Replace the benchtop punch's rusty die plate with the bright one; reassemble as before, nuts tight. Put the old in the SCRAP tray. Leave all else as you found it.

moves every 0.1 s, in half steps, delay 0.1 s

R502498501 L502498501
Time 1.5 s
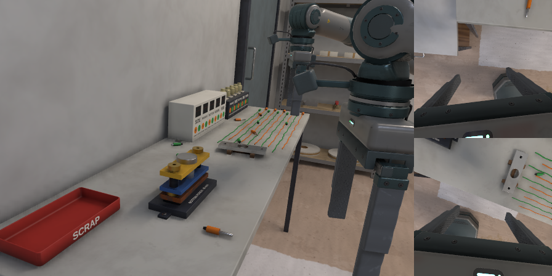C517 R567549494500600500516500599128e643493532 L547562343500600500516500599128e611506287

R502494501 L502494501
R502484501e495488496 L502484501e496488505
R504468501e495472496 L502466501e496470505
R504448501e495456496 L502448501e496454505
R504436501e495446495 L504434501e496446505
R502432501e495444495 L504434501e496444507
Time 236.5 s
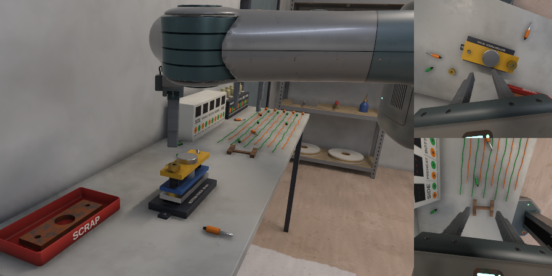C517 R539559540500600500592500462072e609479586 L480565450501600500514500401049e496502367

L483498630501362502500
L484500626501362502500
L488518605501362502500
L491540578501364502500e527524592
L494566544499374502500e522536558
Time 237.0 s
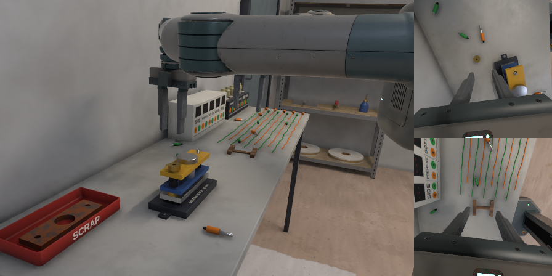C517 R539559540500600500592500462072e609480586 L477565477501600500591499458049e500502395

L497582520501392502500
L498584506501424502500
L502576501
L502552499
hold
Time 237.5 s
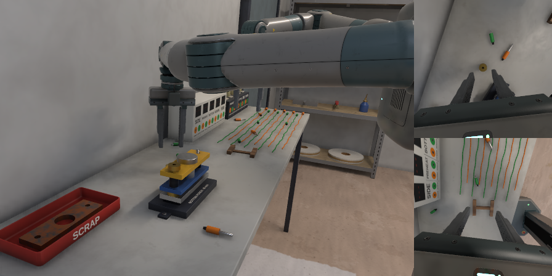C517 R539559539500600500592500462072e608479586 L476581483500600500597500526049e503511402

L502508499500500500500
hold
hold
hold
Re500512500 L501512498500500500497
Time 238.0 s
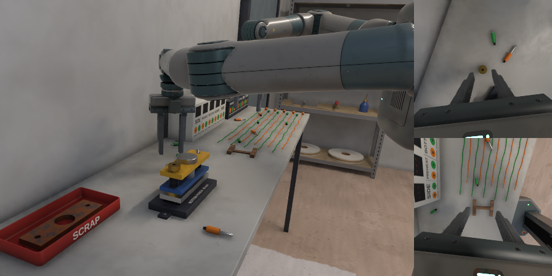C517 R539559539500600500592500462072e609479586 L476584483500600500596500527049e504513403

L501528498500500500495
L500548500
L500556500
L501556498
L502548499
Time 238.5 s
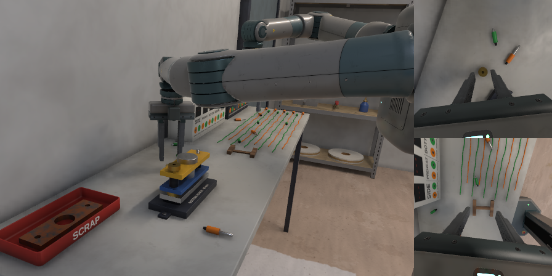C517 R539559539500600500592500462072e609481586 L475591484500600499596500527044e504518404

L503530497
L501514498
hold
hold
hold
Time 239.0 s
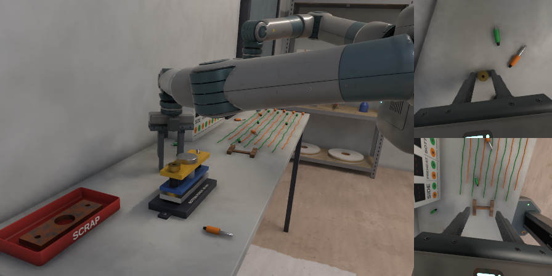C517 R539559539500600500592500462072e609481586 L475598484500600499596500527044e505522404

L503498497500500500460
L503498497500500500460
L503498497500500500470
hold
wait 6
L501476496
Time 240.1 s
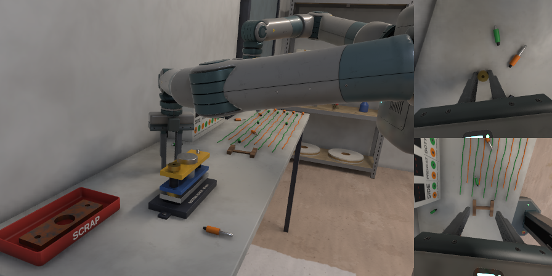C517 R539559539500600500592500462072e609481586 L475598484500600499596500527029e505522404

L501452496
L501420498
L502398499e491442495
L503384497500498500500e490434497
L504378493500492500500e490430497
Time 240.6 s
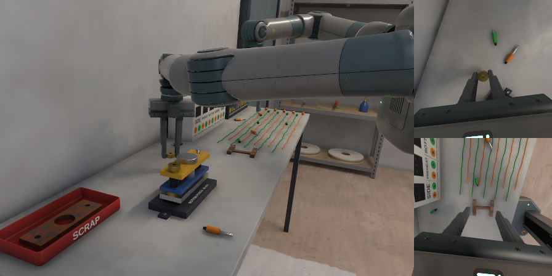C517 R539559539500600500592500462072e609481586 L475585484500600500596500527029e504516403

L510380486500474500500e491434489
L517388478500450500500
L527420468500420500500
L532454457500396500500
L538482452501382498500
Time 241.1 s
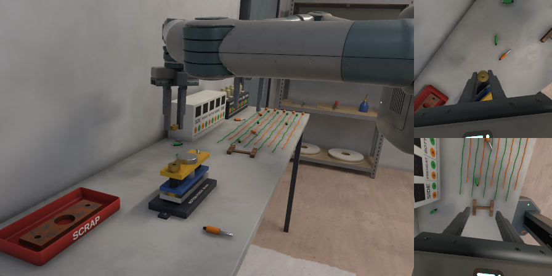C517 R539559539500600500592500462072e609481586 L478564480499600500583501556029e501503399

L539494448501376498500e488512447
L539498448501374498500
L541500449501374498500
L541500449501374498500
L541498449500374500500
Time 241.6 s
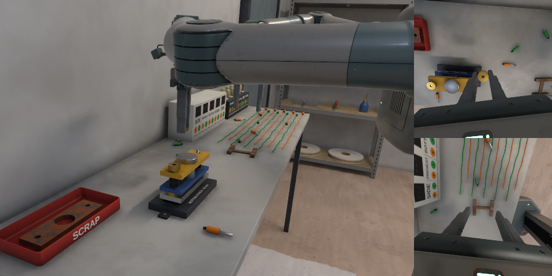C517 R539559539500600500592500462072e609481586 L486563470500600500509500600029e498505387

L538496450500374500500e495516457
L538498450500374500500e496510455
L536502452501378498500
L535508454501386498500
L527522464501414498500
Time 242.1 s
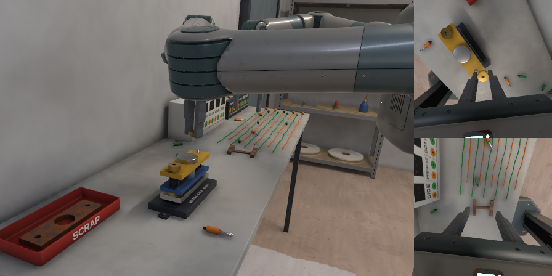C517 R539559539500600500592500462072e609481586 L493563460500600500428500570029e497508377

L519532476500444500500
L509528488498472499500
L505516495
L503504497500496500500
hold
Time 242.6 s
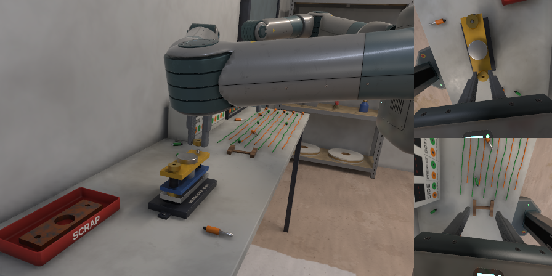C517 R539559539500600500592500462072e609481586 L496568456500600500409501542029e497513373

hold
hold
Re498512499 L501506498
L501512498
L502518499
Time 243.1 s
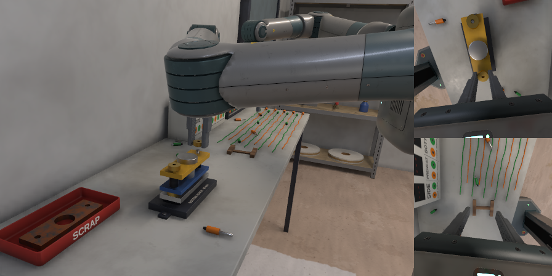C517 R539559539500600500592500462072e609481586 L496569456500600500409500542029e497514372

L502516499
L502514499
hold
hold
hold
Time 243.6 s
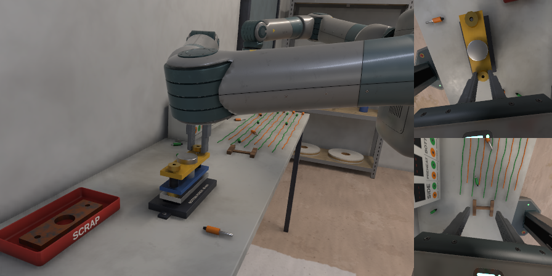C517 R539559539500600500592500462072e609482586 L496572456500600500409500542029e497516372

L502498499500520500500
L502498499500544500500
L502498499500582500500
L502498499500614500500
L502498499500636500500
L502498499500646500500e498486499
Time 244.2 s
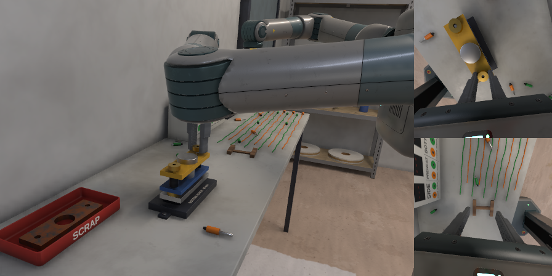C517 R539559539500600500592500462072e609482586 L496572456500600500431500573029e497516372

L502498499500648500500
L503498497500650500500
L503498497500650500500
L503498497500650500500
L503498497500650500500e499488504
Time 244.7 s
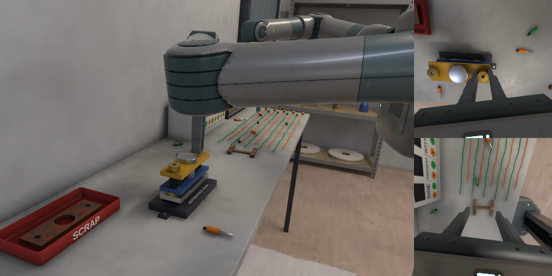C517 R539559539500600500592500462072e609483586 L496572456500600500530500596029e497513372

L503498497500650500500
L503498497500650500500
L503498497500650500500
L503498497500650500500e499488504
L501498496500650500500
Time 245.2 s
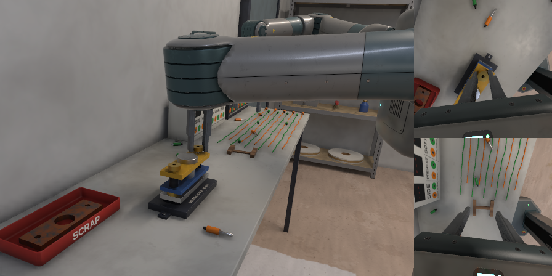C517 R539559539500600500592500462072e609482586 L496572457500600500598500520029e497511372

L501498496500650500500
L501498496500648500500
L501498496500648500500
L501498496500650500500e499492502
L501498496500650500500
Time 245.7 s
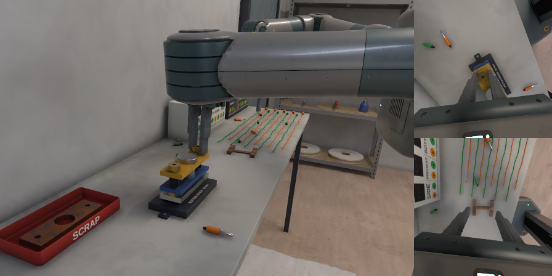C517 R539559539500600500592500462072e609483586 L496572456500600500564500423029e496509371

L501500498500650500500
L501500498500650500500
L501500498500650500500e499490502
L501500498500650500500
L501500498500648500500
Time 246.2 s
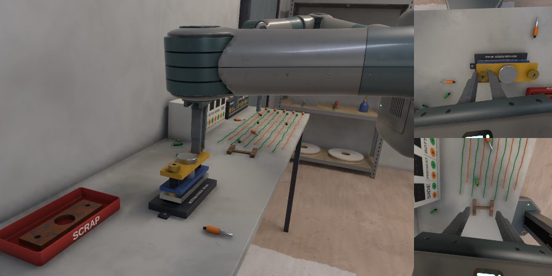C517 R539559539500600500592500462072e609483586 L496572456500600500463500407029e496508371

L501500498500646500500
L501500498500636500500
L501500498500596500500
L501498498500552500500
hold
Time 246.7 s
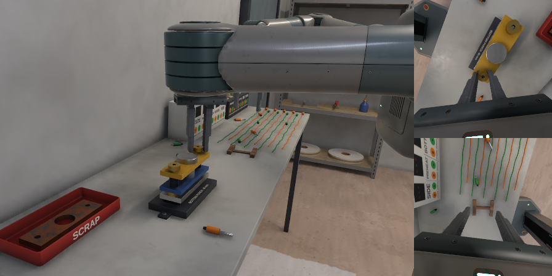C517 R539559539500600500592500462072e609483586 L496572456500600500402500479029e496507371

hold
hold
hold
L502500499500454500512
L502500499500408500500e500498500
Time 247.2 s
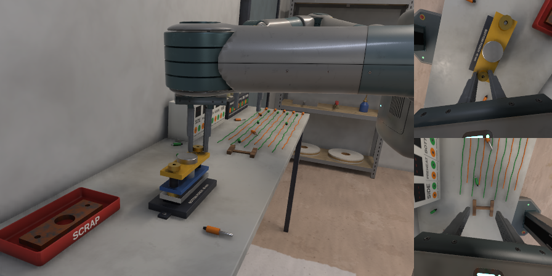C517 R539559539500600500592500462072e609483586 L496572456500600500401500486029e496507371

L502500499500370500500
L501500498500356500500
L501500498500352500500
L501500498500352500500
L502498499500352500500
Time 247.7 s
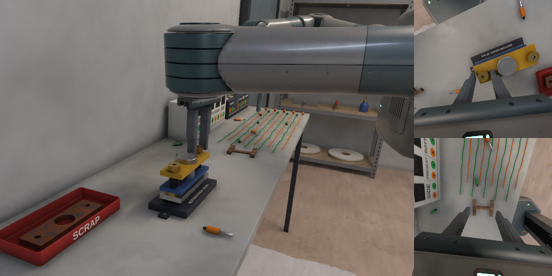C517 R539559539500600500592500462072e609483586 L496572456500600500451500413041e496507371

L503498497500352500500e500502506
L503498497499350502500
L501498496499350502500
L501498498500350500500
L501498498500352500500
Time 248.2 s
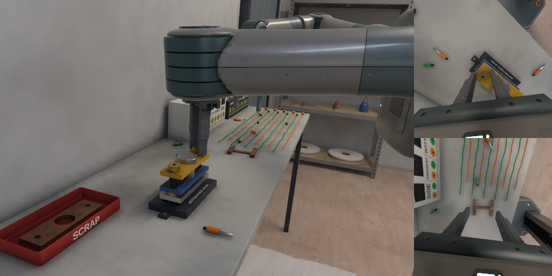C517 R539559539500600500592500462072e609482586 L496572456500600500553500415041e496508371

L501498498500352500500
L502498499500352500500e501510504
L503498497500352500500
L503498497500350500500
L503498497500350500500
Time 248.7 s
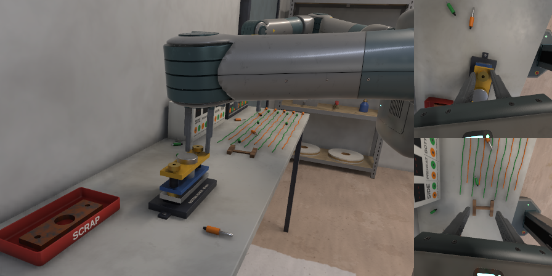C517 R539559539500600500592500462072e609483586 L496572456500600500600500505041e497510372

L502498499500350500500e501508504
L502498499500352500500
L501498498500352500500
L501498498500352500500
L501498498500352500500
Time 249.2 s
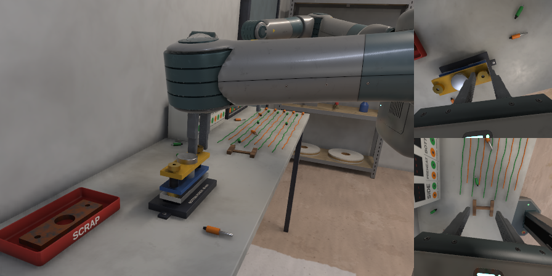C517 R539559539500600500592500462072e609483586 L496572456500600500544500590041e497512372

L502498499500350500500e501510502
L502498499499350502500
L502498499499352502500
L503498497500354500500
L503498497500364500500
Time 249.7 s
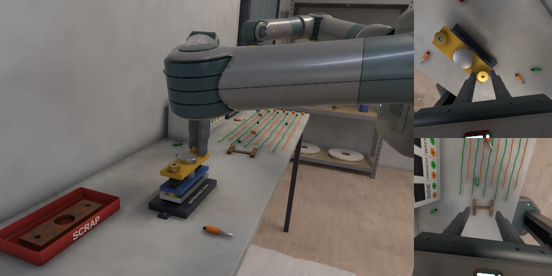C517 R539559539500600500592500462072e609482586 L496572457500600500442500582041e497515372

L501500496502438501500
L501500498502528501460e498488499
L501498498500602500500e494454498
L501496498500636500500
L502496499500646500500
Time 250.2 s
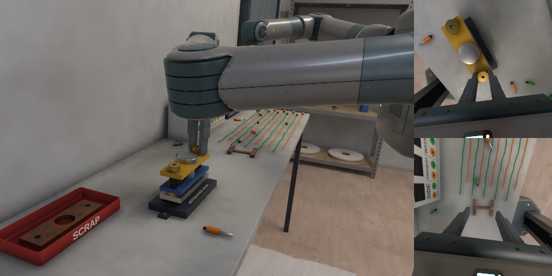C517 R539559539500600500592500462072e609483586 L496572456500600500436500577028e497515372

L501496498500648500500e498480499
L501496498500648500500
L501496496500648500500
L501496496500648500500
L503496497500650500500
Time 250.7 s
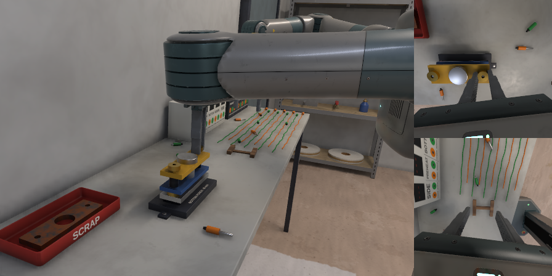C517 R539559539500600500592500462072e609483586 L496573456500600500535500594027e496509372

L503496497500650500500e499488502
L502496499500650500500
L502496499500648500500
L501496498500648500500
L501496498500650500500
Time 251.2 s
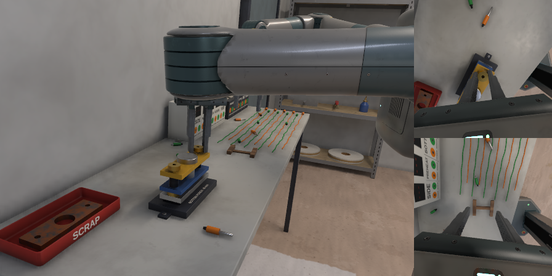C517 R539559539500600500592500462072e609483586 L496573456500600500599500514027e496508372

L501496496500650500500e499490502
L501496496500650500500
L501496496500648500500
L501496498500648500500
L501496498500648500500
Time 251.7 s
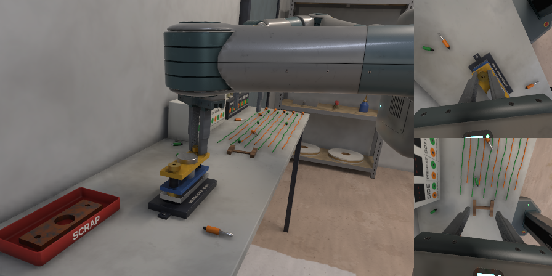C517 R539559539500600500592500462072e609483586 L496573456500600500560500420027e496507371

L501496498500650500500e499492502
Re496498499 L501496498500650500500
L501496498500650500500
L501498498500648500500
L501498498500648500500
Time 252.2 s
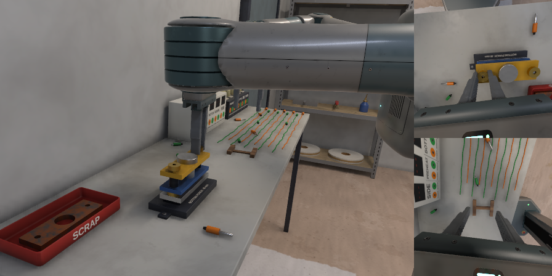C517 R539559539500600500592500462072e609483586 L496573456500600500459500409027e496505371

L501498498500648500500
L501498498500644500500
L501496498500608500500
L502496499500562500500
hold
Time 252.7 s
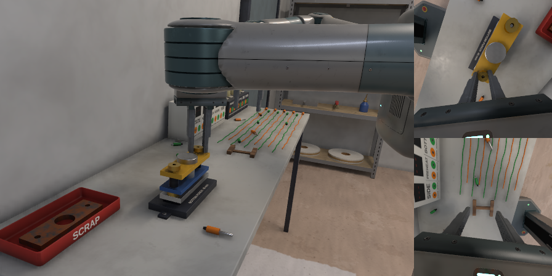C517 R539559539500600500592500462072e609482586 L496573456500600500402500481027e496505371

hold
hold
hold
L501496498500454500514e500496506
L501496498500408500500
L501496498500370500500
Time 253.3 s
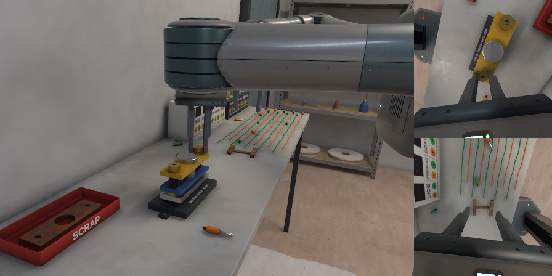C517 R539559539500600500592500462072e609482586 L496573456500600500402500482028e496505371

L503500497500358500500e500504500
L503500497500354500500
L503500497500352500500
L501498496500352500500
L501498496500350500500e500506506
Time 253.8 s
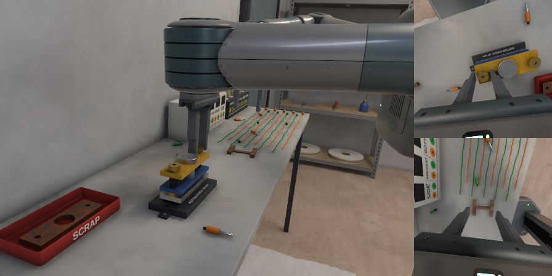C517 R539559539500600500592500462072e609482586 L496573457500600500460500408041e496506371

L501498496500350500500
L502498499500350500500
L502498499500352500500e500504506
L502500499500352500500
L501498498500352500500
